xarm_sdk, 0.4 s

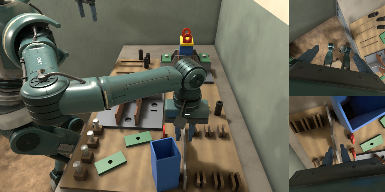R 230 -660 96, 0 -1 -100, -65 76 -1, 24. L 404 102 266, 0 0 -100, 0 -100 0, 110. Base. Camera -110 -890 549, 52 61 -60, 73 -68 -5
right.set_servo_cartesian([230.5, -660.2, 95.5, -179.5, -0.4, -139.3])
right.set_gripper_position(184)
left.set_servo_cartesian([403.9, 101.9, 266.3, 180.0, 0.0, 0.1])
left.set_gripper_position(850)
base.move(0.0, 0.0, 0.0)

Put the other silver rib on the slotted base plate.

right.set_servo_cartesian([230.5, -659.2, 76.4, -179.5, -0.4, -139.3])
